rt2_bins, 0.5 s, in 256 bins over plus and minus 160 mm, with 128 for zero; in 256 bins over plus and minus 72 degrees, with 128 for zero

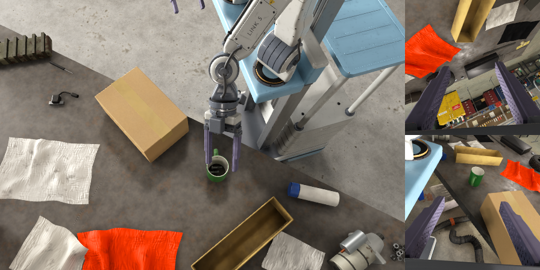R 496 -60 363, 0 89 -45, 98 8 16, 80. L 557 466 356, 20 67 -72, -72 60 36, 65. Camera 661 649 1066, -10 -35 -93, -96 29 0

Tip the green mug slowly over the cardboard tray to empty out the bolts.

0 128 128 128 128 128 128 0 126 86 71 133 189 98 75
